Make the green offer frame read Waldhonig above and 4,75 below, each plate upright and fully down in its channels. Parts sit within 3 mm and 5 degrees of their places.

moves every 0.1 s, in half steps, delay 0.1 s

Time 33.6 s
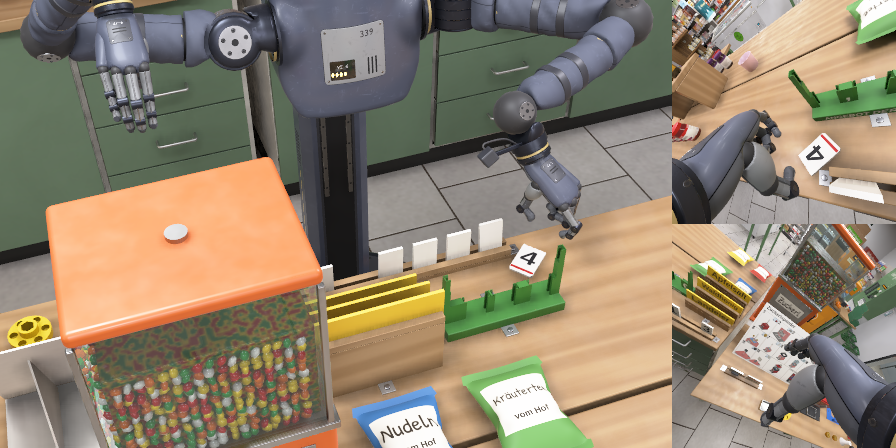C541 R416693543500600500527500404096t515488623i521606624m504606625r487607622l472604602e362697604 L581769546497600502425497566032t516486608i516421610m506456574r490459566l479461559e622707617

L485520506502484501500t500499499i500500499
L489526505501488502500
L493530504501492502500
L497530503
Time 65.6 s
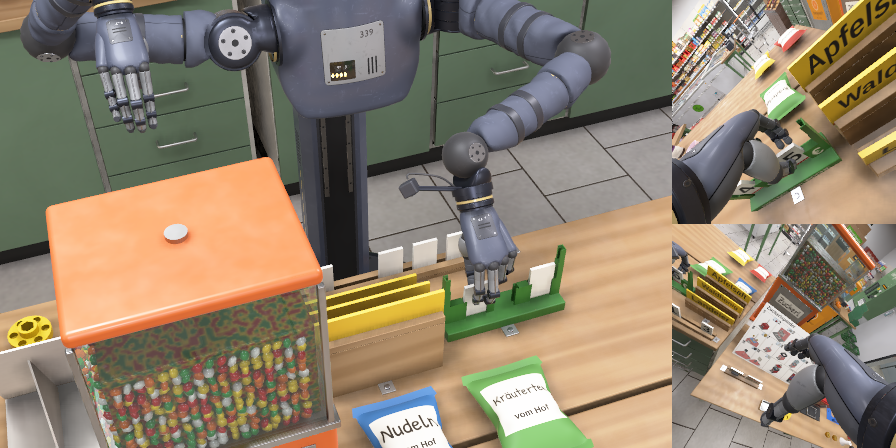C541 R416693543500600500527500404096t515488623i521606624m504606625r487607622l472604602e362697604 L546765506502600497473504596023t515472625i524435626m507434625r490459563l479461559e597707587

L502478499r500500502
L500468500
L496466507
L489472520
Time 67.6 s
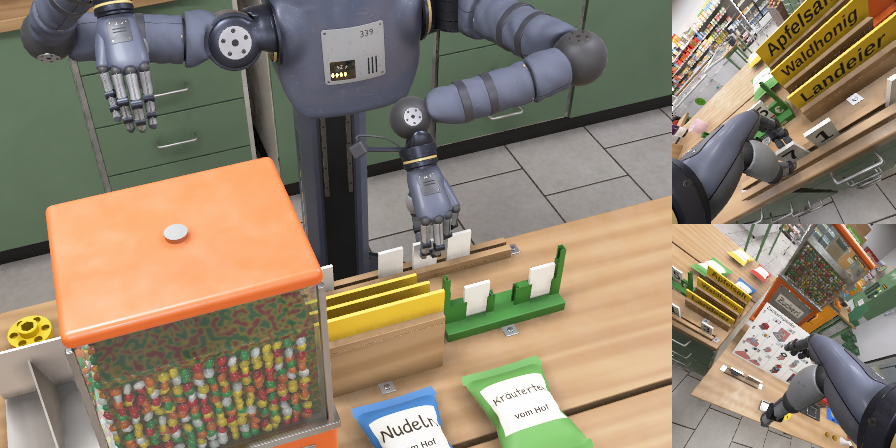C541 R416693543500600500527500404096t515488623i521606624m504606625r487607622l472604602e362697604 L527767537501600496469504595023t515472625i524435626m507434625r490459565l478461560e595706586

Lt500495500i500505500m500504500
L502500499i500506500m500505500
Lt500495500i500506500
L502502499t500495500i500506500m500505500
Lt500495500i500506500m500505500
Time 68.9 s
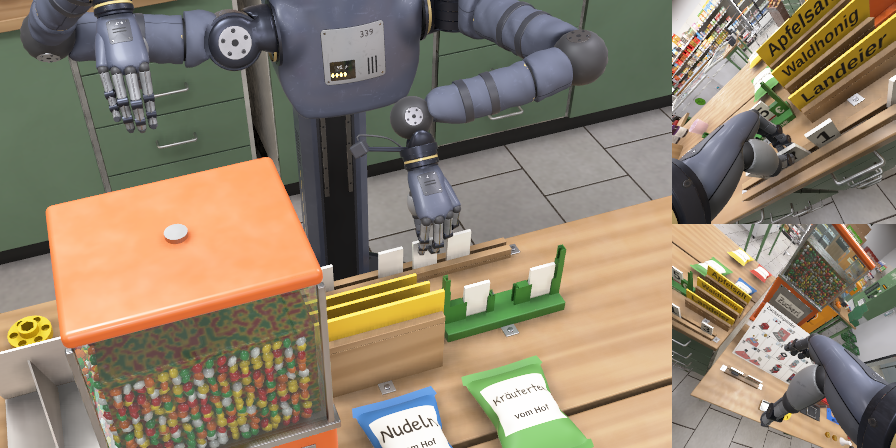C541 R416693543500600500527500404096t515488623i521606624m504606625r487607622l472604602e362697604 L527767536501600496469504595002t515463625i524446626m506445625r490459564l479461559e595706586

L500468500i498509497r500500497l500500498
L507452496l500500498
L516440490r499500497l500500498e508464512
L531434477e518464520
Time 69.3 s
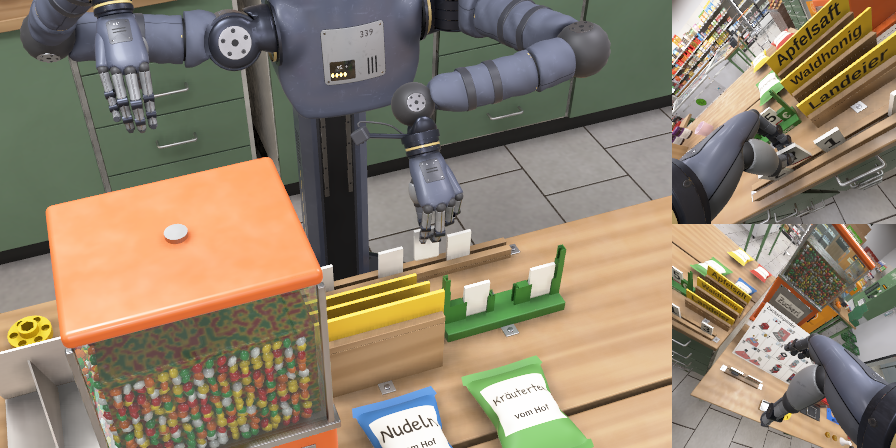C541 R416693543500600500527500404096t515488623i521606624m504606625r487607622l472604602e362697604 L528758536501600496469504595001t515462625i524447626m507445625r491459561l479460556e596703587

L546432465r500500497l500499498e523470525
L556438456e526478526
L564448452r500499497l500499498e523484525
L571462448e523492523
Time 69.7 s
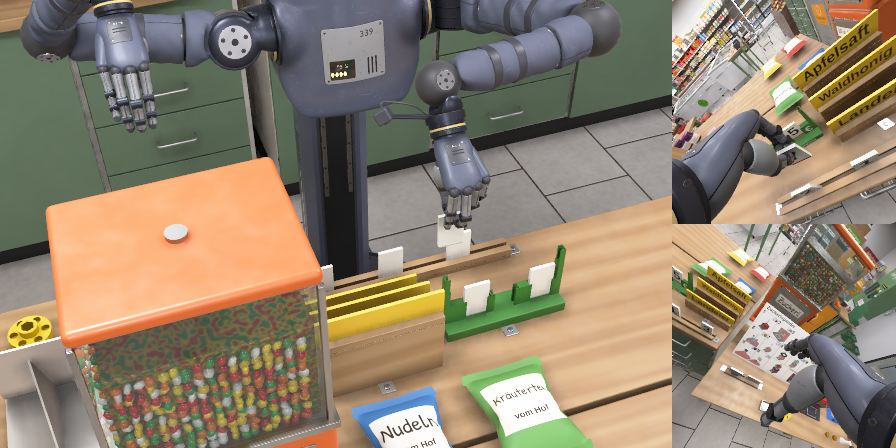C541 R416693543500600500527500404096t515488623i521606624m504606625r487607622l472604602e362697604 L539744527501600496469504595001t515462625i524447626m507445625r490459558l478459553e601696592

L572476445l500499498e519500518
L569498448
L560520455m499507496r500498499
L544540465
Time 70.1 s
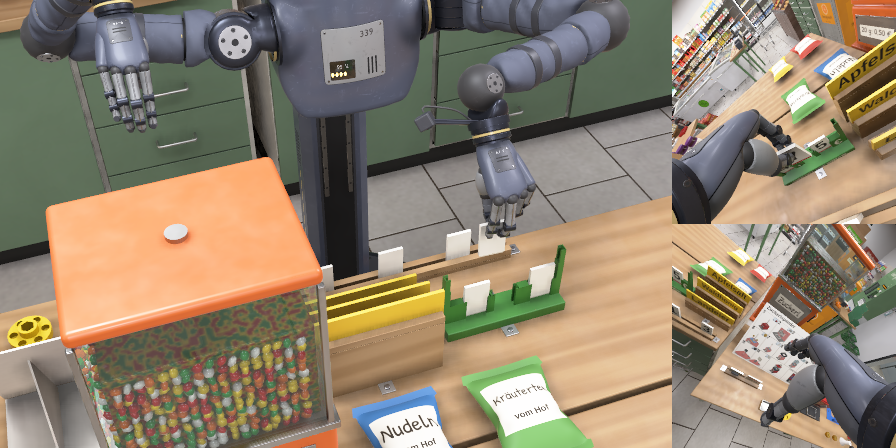C541 R416693543500600500527500404096t515488623i521606624m504606625r487607622l472604602e362697604 L554741516501600496469504595001t515462625i524447626m507445625r490459556l478458551e605696596

L527552478
L512544491
L504528499
L501512502
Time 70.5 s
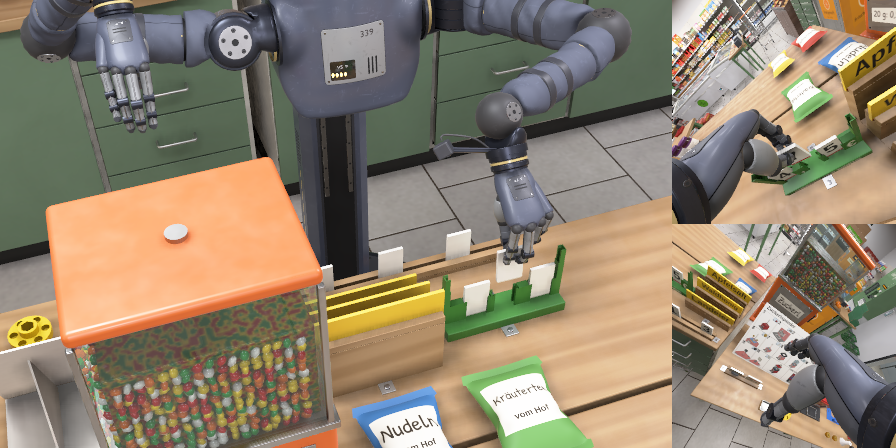C541 R416693543500600500527500404096t515488623i521606624m504606625r487607622l472604602e362697604 L559750511501600496469504595001t515462625i524447626m506445625r490457556l478458551e607702597

L500504500
hold
hold
L498502499501494504500
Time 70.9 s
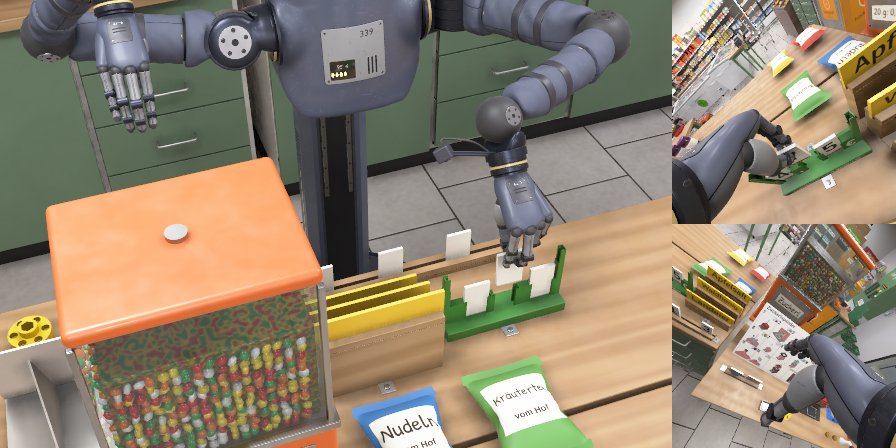C541 R416693543500600500527500404096t515488623i521606624m504606625r487607622l472604602e362697604 L559752511501600496469504595001t515462625i524447626m506445625r490457556l478458551e607703597

L497504497500490506500
L497504497500490506500
L498506499499492504500e495496495
L498510499
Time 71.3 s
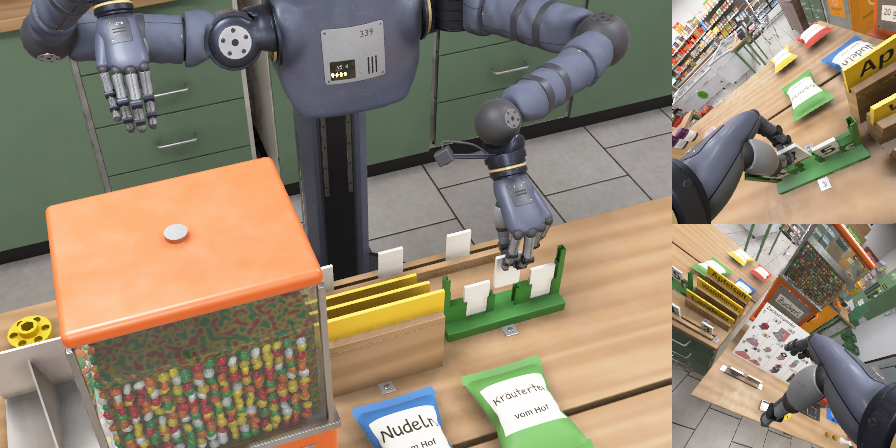C541 R416693543500600500527500404096t515488623i521606624m504606625r487607622l472604602e362697604 L559752511498600496464503593001t515462625i524447626m506445625r490457556l478458551e606704596

L498514501
L500520500
L502524499
L500528500
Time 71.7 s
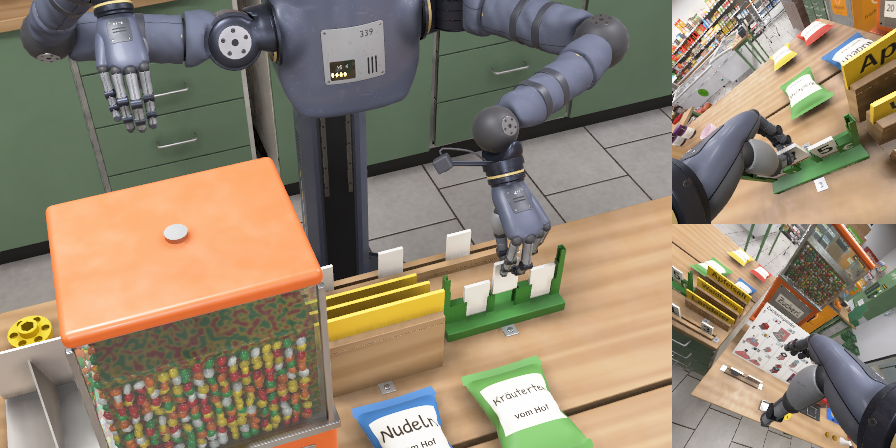C541 R416693543500600500527500404096t515488623i521606624m504606625r487607622l472604602e362697604 L558756511497600495462503592001t515462625i524447626m506445625r490457556l478458551e606705595

L501530502
L501528502
L500522500
L500516500
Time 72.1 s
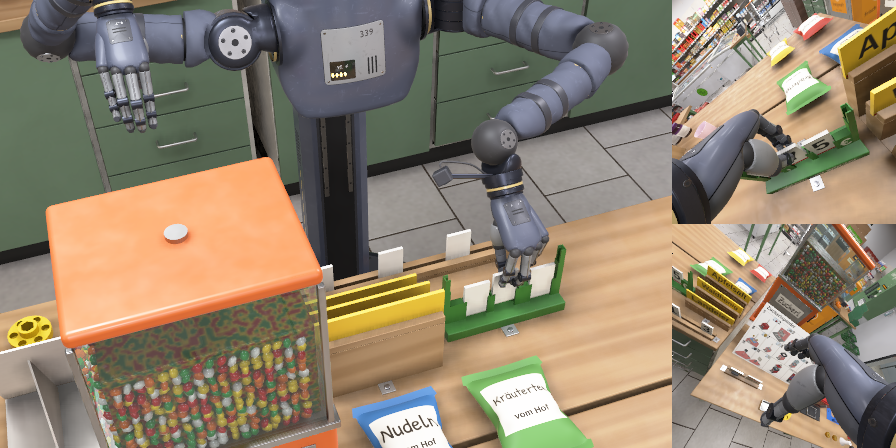C541 R416693543500600500527500404096t515488623i521606624m504606625r487607622l472604602e362697604 L558763511497600495462503592001t515462625i524447626m506445625r490457556l478458551e606708595

L500512500
hold
hold
hold
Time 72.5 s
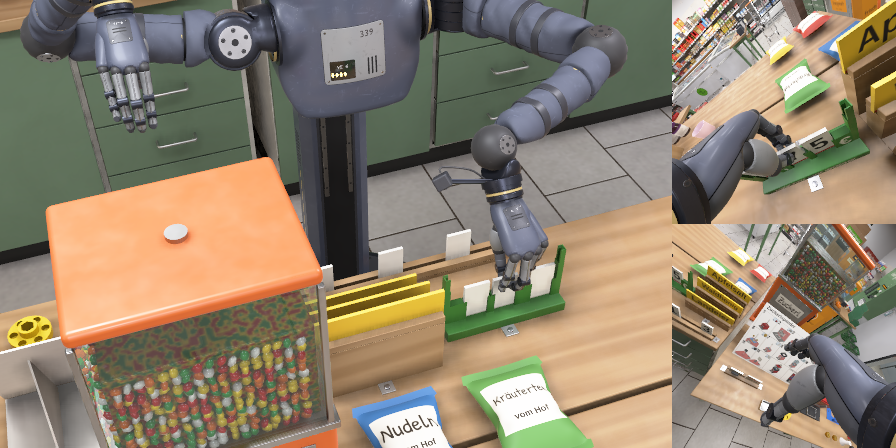C541 R416693543500600500527500404096t515488623i521606624m504606625r487607622l472604602e362697604 L558765511497600495462503592001t515462625i524447626m506445625r490457556l478458551e606709595

Lt501493498i499504499m500503499
Lt500501500i500501500m500501500
Lt500501500i500499500m500499500
Lt500502500i500496500m500497500
Lt500503500i501493501m500496500
Lt500506500i500490500m500493500r500501502l500501501
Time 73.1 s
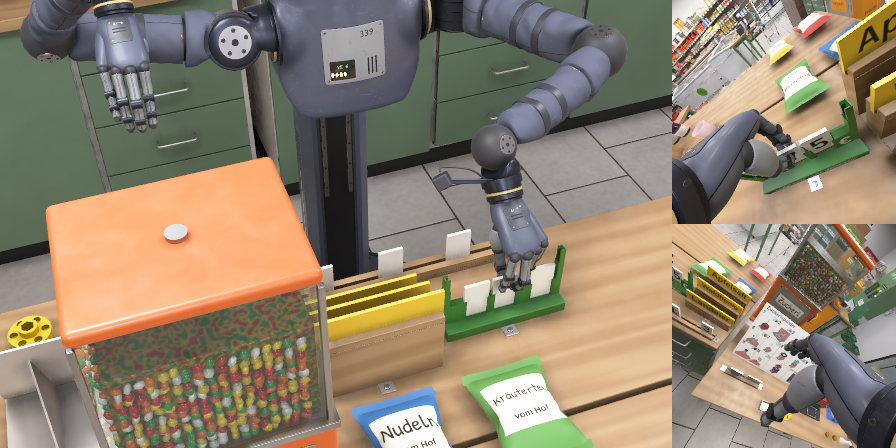C541 R416693543500600500527500404096t515488623i521606624m504606625r487607622l472604602e362697604 L558765511497600495462503592006t515465625i525444626m507443625r490457556l478458551e606709595

Lt500504500i499494499m500496500r500503503l500500503
Lm500497500r500502506l500501503
Li499500499r500501504l501503504
Ll501502505
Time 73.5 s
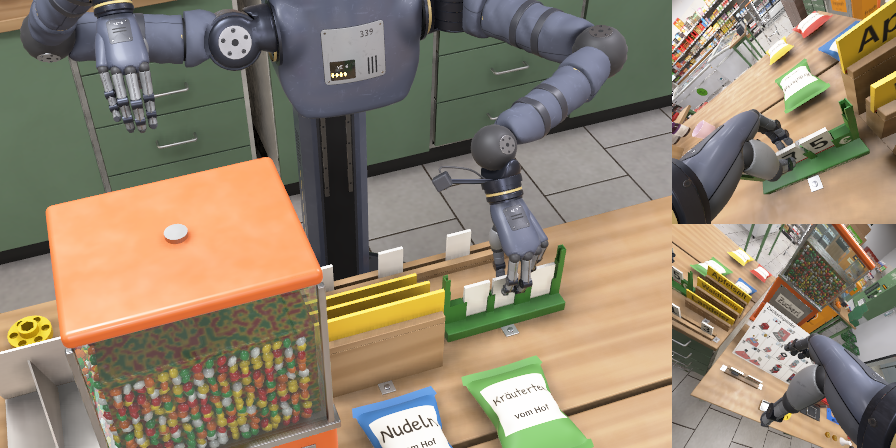C541 R416693543500600500527500404096t515488623i521606624m504606625r487607622l472604602e362697604 L558765511497600495462503592017t515469625i524437626m507438625r490460560l478459554e606709595

L500498500r500500502
Lt500500499r500500502l500499503
L501494502r500500502l500500502
L501488502r500500502
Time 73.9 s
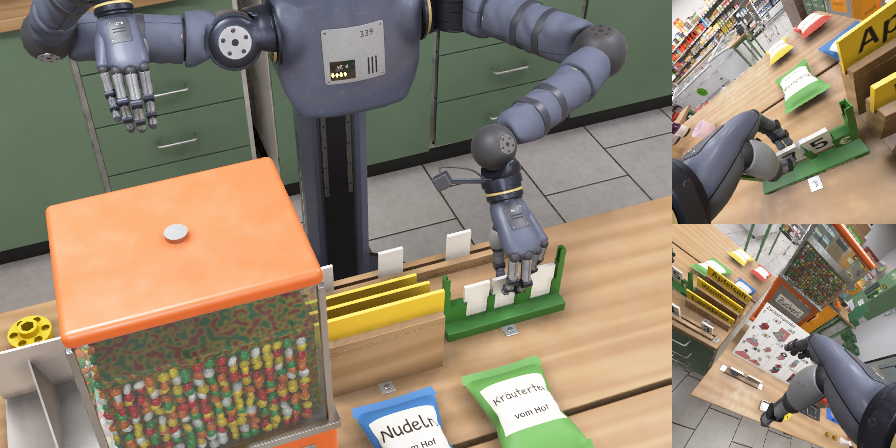C541 R416693543500600500527500404096t515488623i521606624m504606625r487607622l472604602e362697604 L558764511497600495462503592017t515469624i524438625m507438625r490459563l478461559e606709595

L500478500r500500502
L500468500r500500502
L493462498e496474499
L478460494
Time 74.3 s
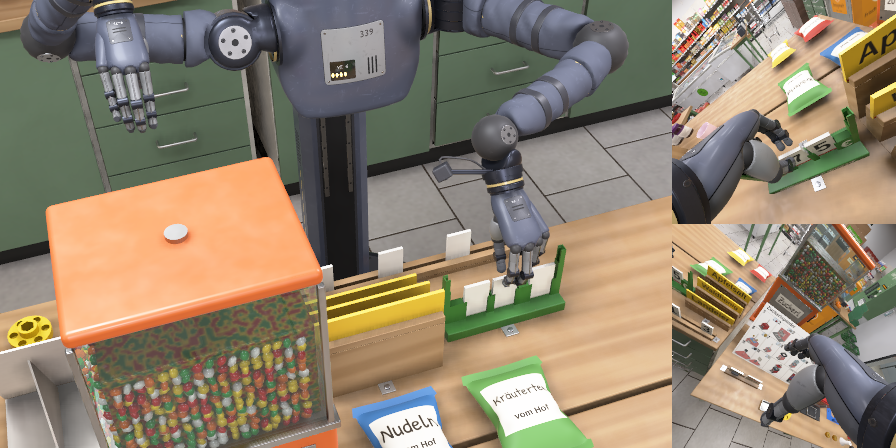C541 R416693543500600500527500404096t515488623i521606624m504606625r487607622l472604602e362697604 L558759511497600495462503592017t515469624i524438625m507438625r490460565l478461560e606707595

L457458487499502498500
L437456482
L423460477497502497500
L415466475497504497500
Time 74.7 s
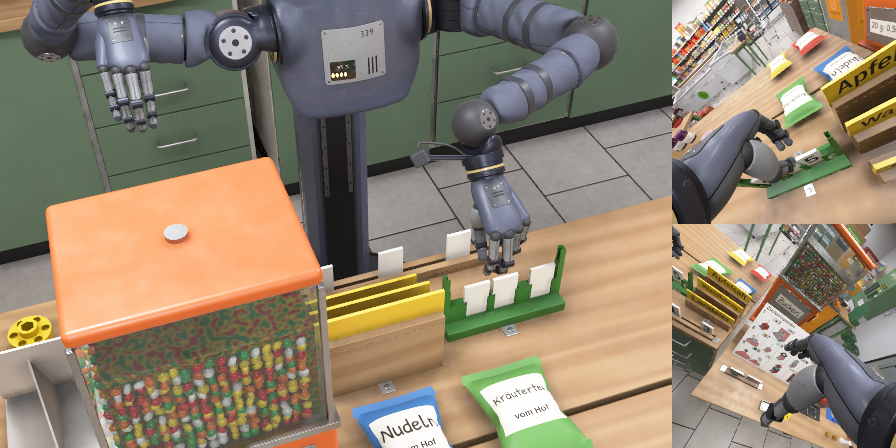C541 R416693543500600500527500404096t515488623i521606624m504606625r487607622l472604602e362697604 L550751508498600495463504593017t515469624i524438625m507438625r490460566l478461560e600702590

L410474474497504497500e429480459
L408480475e423484461
L408486475497502497500e420492464
L406492474495504497500e415492467
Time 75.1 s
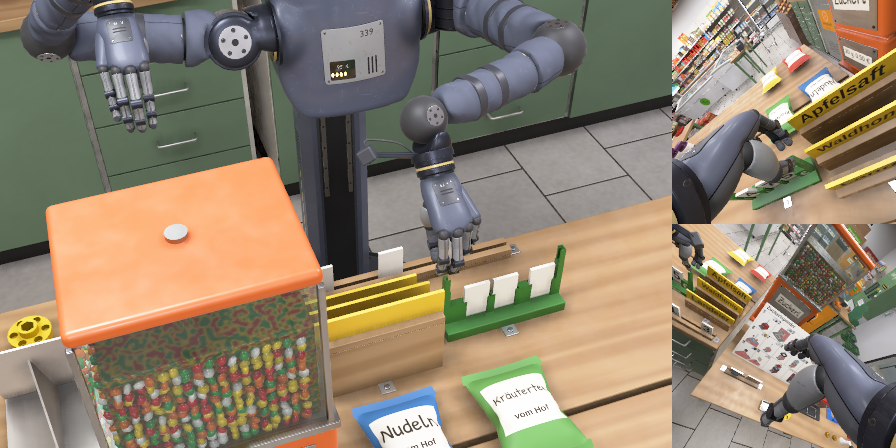C541 R416693543500600500527500404096t515488623i521606624m504606625r487607622l472604602e362697604 L527744502500600493465507594017t515469624i524438625m507438625r490460566l478461560e584698581

L408498473495504497500
L410504474497504497500
L423512477497502497500
L443520482496502499500e442530485
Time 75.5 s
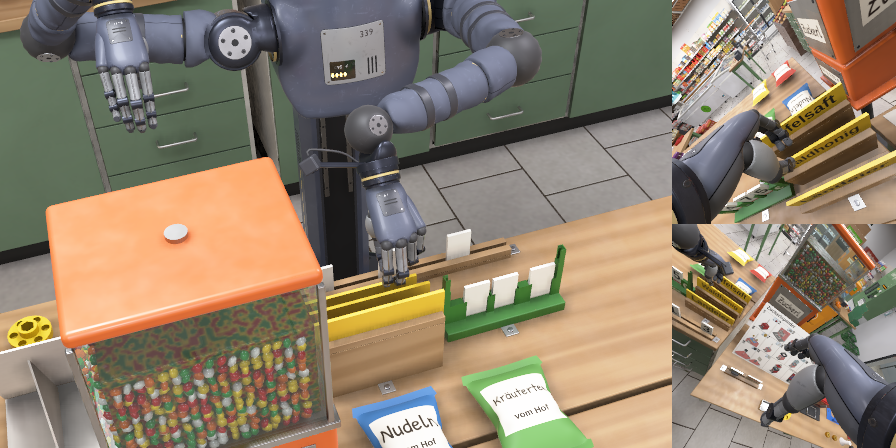C541 R416693543500600500527500404096t515488623i521606624m504606625r487607622l472604602e362697604 L507744496503600491468510594017t515469624i524438625m507438625r490460566l478461560e564698575

L468528488e468536490
L490532492
L501532496
L503530497
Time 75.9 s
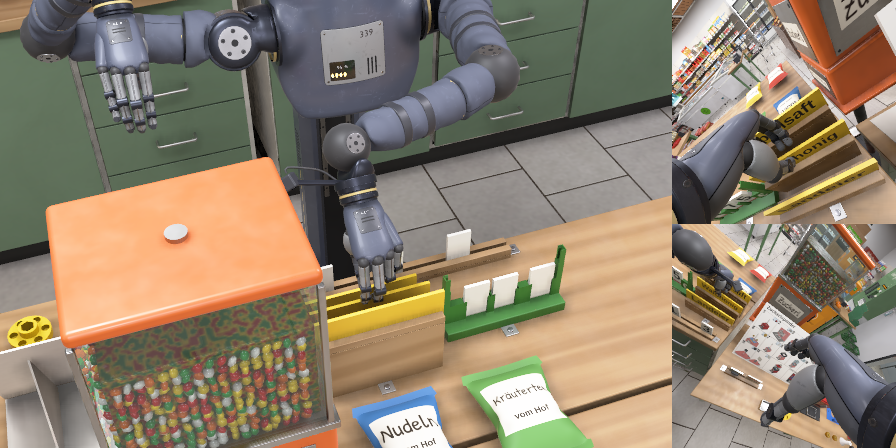C541 R416693543500600500527500404096t515488623i521606624m504606625r487607622l472604602e362697604 L501750493503599489469511594017t515469624i524438625m507438625r490460566l478461560e556704573

L502522499
L500510500
hold
hold
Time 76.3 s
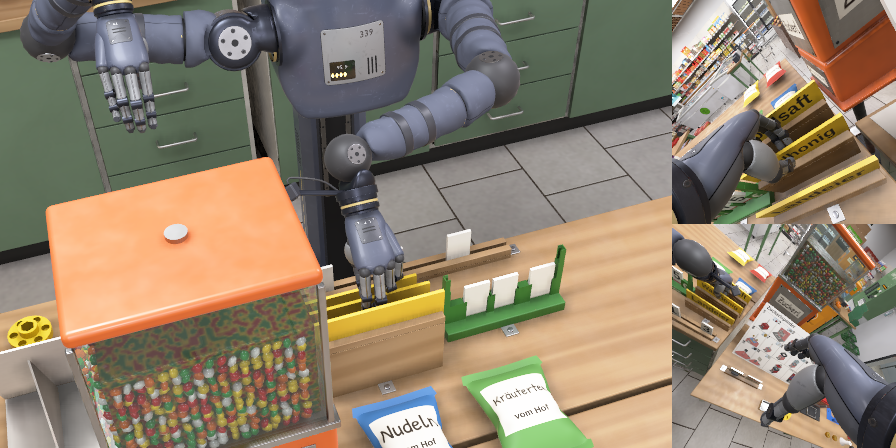C541 R416693543500600500527500404096t515488623i521606624m504606625r487607622l472604602e362697604 L501754493503599489469511594017t515469624i524438625m507438625r490460566l478461560e556707572

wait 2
Lt500496500i500504500m500505500
L500502500
Li500505500m500505500
L502502501t500497500i500505500m500505500
Lt500497500i500505500m500505500
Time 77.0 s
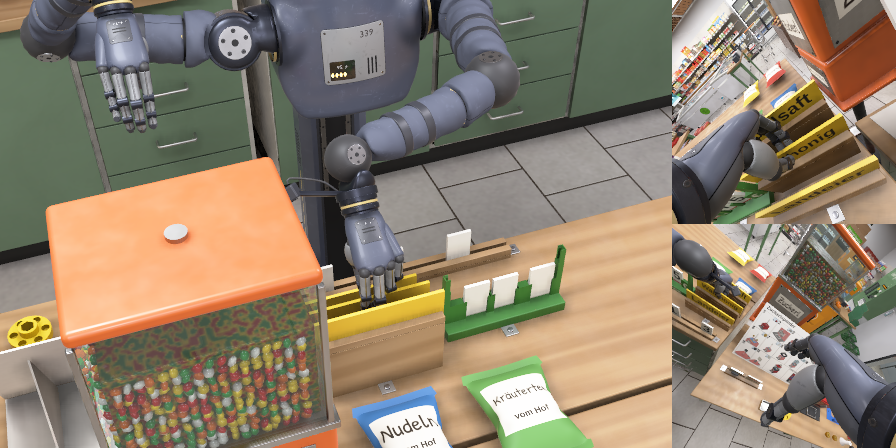C541 R416693543500600500527500404096t515488623i521606624m504606625r487607622l472604602e362697604 L501755493503599489469511594009t515466624i524441625m507442625r490460566l478461560e556707572

Lt500497500i500505500m500506500
L500500500t500501500i500505500m500501499
Lt501496498i499501499m499502498l501500499
Lt501490496i499502498m499504497r500500497l501500498
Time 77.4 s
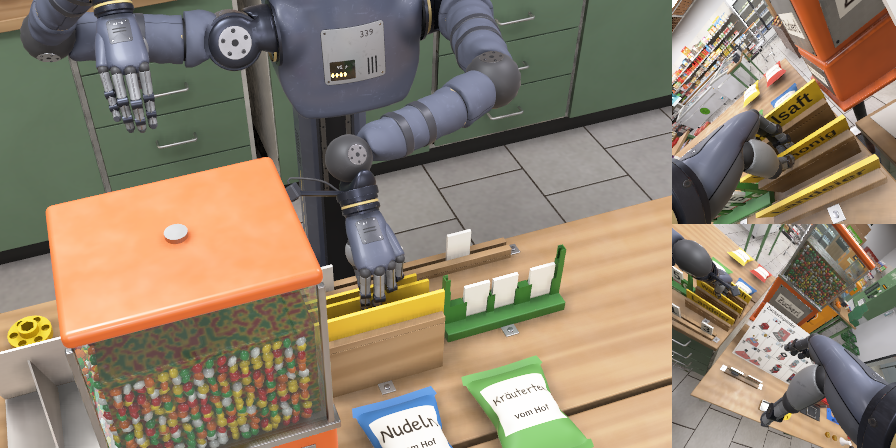C541 R416693543500600500527500404096t515488623i521606624m504606625r487607622l472604602e362697604 L501755493503599489469511594004t515465625i524447626m507447626r490460566l478461560e556707572

Lt502485496i499503498m499505498l501500497
L500494500t501488496i499505498r500500497
L500486500t501489497m500506498r500500497l501500497
L501476502m500507497
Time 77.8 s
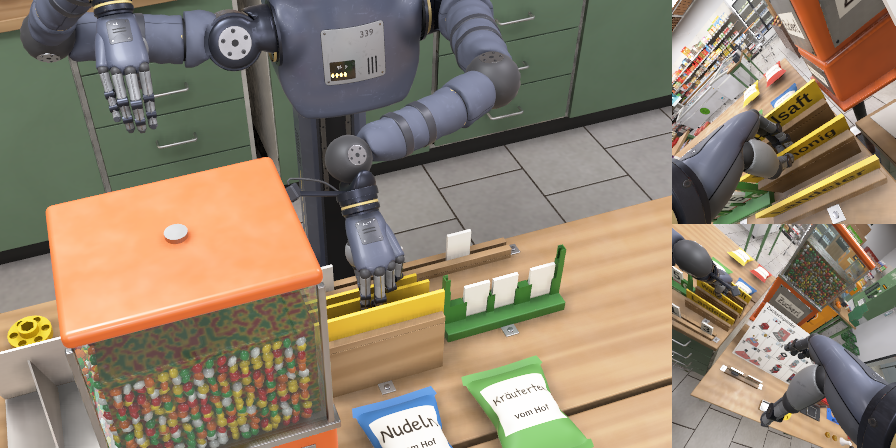C541 R416693543500600500527500404096t515488623i521606624m504606625r487607622l472604602e362697604 L501754493503599489469511594002t515462624i524446625m506446625r490460563l479461557e556707572

L501472504r500500497l500500498
L505476519r500500497l500500498
L514484538
L535480553m499506497r499499497l500499498e559478511
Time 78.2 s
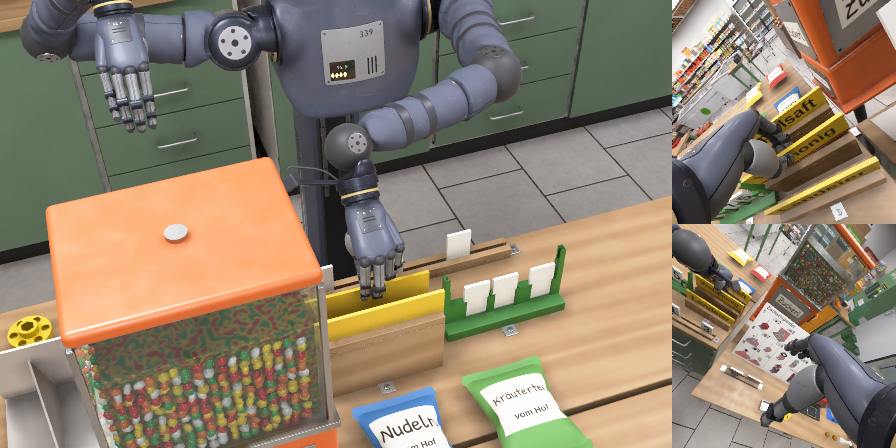C541 R416693543500600500527500404096t515488623i521606624m504606625r487607622l472604602e362697604 L502749495503599489469511594002t515463624i524446625m507446626r491460560l479461554e558705573

L553472560
L575468554502500499500
L592466542r500499499l500499499
L602468526e590482540
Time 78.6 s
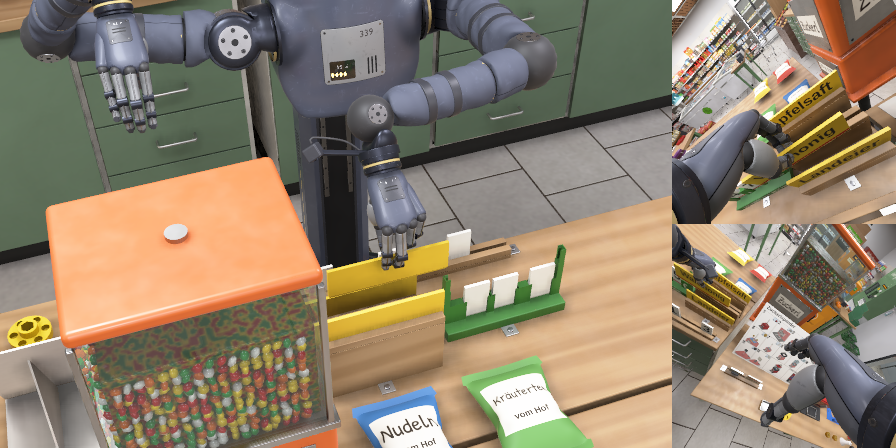C541 R416693543500600500527500404096t515488623i521606624m504606625r487607622l472604602e362697604 L513744506503599489469512594002t515463624i524446625m506446625r490459557l479460552e574700577

L606472515e585482546
L607476506r500499499l500499499
L606480502
L602490502
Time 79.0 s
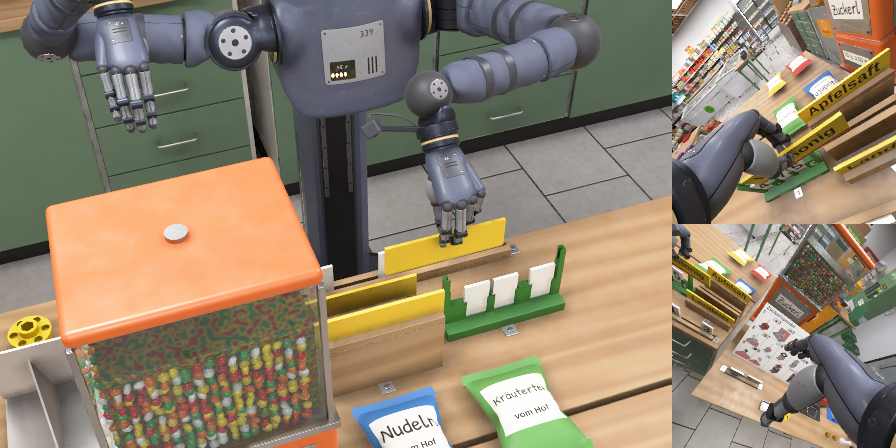C541 R416693543500600500527500404096t515488623i521606624m504606625r487607622l472604602e362697604 L536738510503599489469511594002t515463624i524446625m506447625r490458556l478459551e593698586

L590500503
L566506505
L539508506e522500521
L515504502
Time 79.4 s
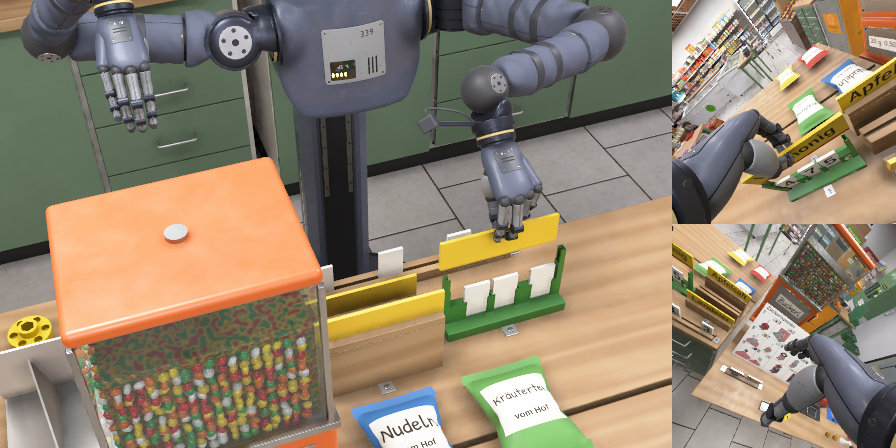C541 R416693543500600500527500404096t515488623i521606624m504606625r487607622l472604602e362697604 L555737511503599490469511594002t515463624i524446625m506447625r490458556l478458551e605700595

L502500501
hold
L500500500
hold
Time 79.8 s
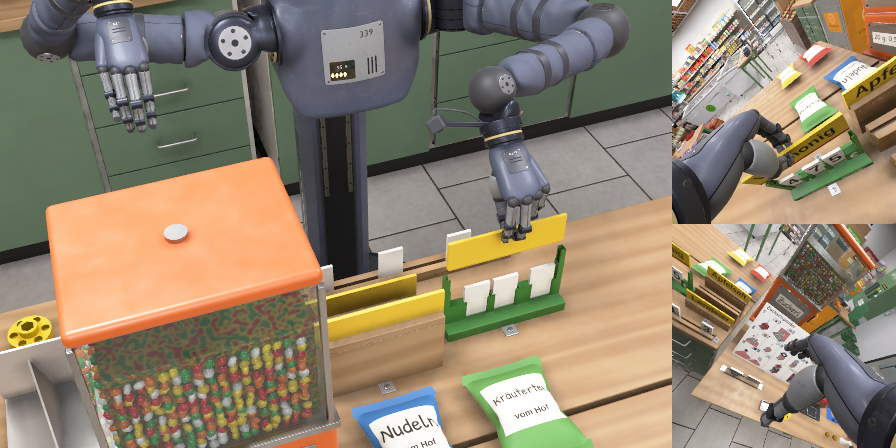C541 R416693543500600500527500404096t515488623i521606624m504606625r487607622l472604602e362697604 L557738511503599490469511594002t515463624i524446625m506447625r490458556l478458551e606700597

L499508496506502498500
L498516492512504497500
L500518494510504497500
L499516498
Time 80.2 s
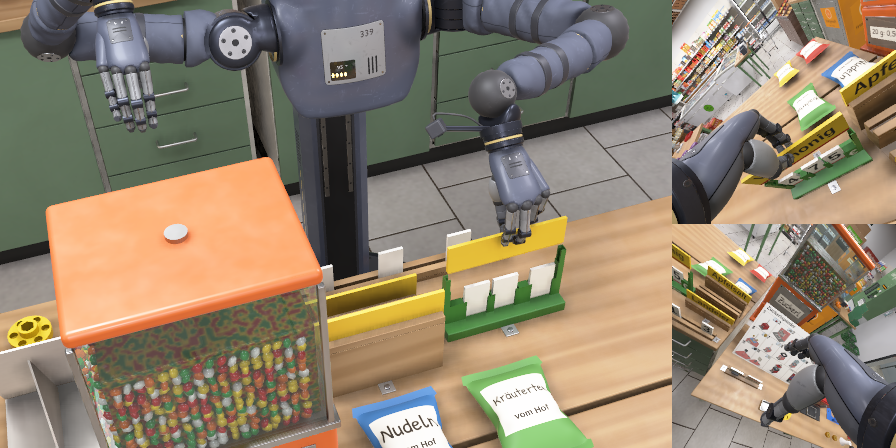C541 R416693543500600500527500404096t515488623i521606624m504606625r487607622l472604602e362697604 L557740511504600494470507595002t515463624i523446625m506447625r490458556l478458551e605700595

L502518499t500489496r500499500
L501522502
L501524502
L500524500
